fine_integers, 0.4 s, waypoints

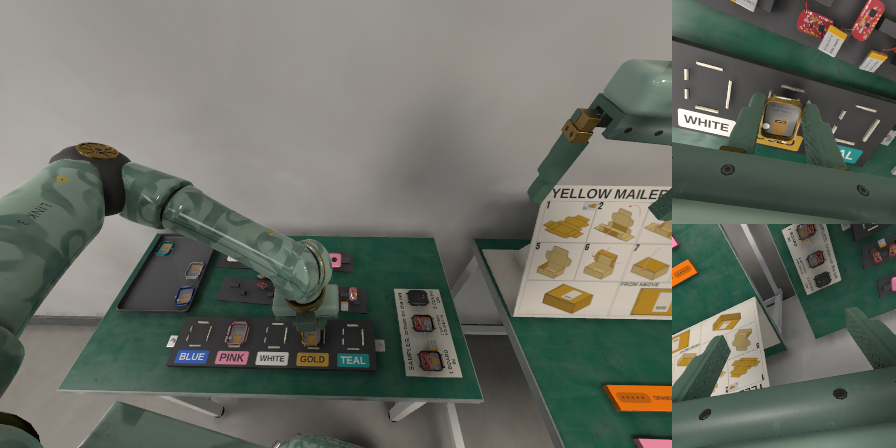R 410 -212 399, 0 0 -100, 0 100 0, 110. L 340 114 51, 0 0 -100, 25 -97 0, 36. Base. Camera 147 17 583, 66 15 -74, 22 -98 0
41047,-21235,39928,2,-31402,9,11000,34007,11416,5084,-31145,-3989,-53,3613,0,0,0

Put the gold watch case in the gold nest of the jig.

41036,-21192,39946,2,-31404,0,11000,34012,10490,4651,-31317,-3065,-175,3026,-5,10,1
